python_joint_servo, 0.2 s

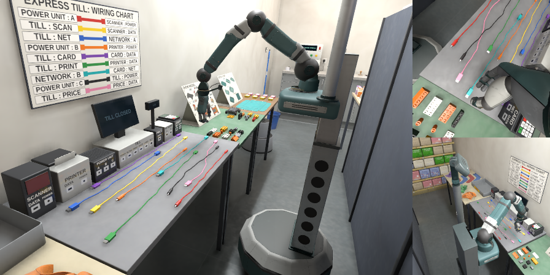R joints -20 47 98 36 -66, 520 138 939, -5 -60 -80, 5 79 -61, 26, tips 15 26 124, 21 67 125, 4 68 125. Torso joints 752. Base. Camera -40 1382 1343, 38 -85 -36, -90 -43 5
arm.servo_j([-0.343, 0.815, 1.707, 0.631, -1.154])
arm.gripper.move(0.026)
arm.move_thumb(0.015, 0.026, 0.124)
arm.move_index(0.021, 0.067, 0.125)
arm.move_middle(0.004, 0.068, 0.125)
torso.move(0.752)
base.move(0.000, 0.000, 0.000)

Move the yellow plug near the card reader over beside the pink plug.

arm.servo_j([-0.354, 0.970, 1.470, 0.704, -1.170])
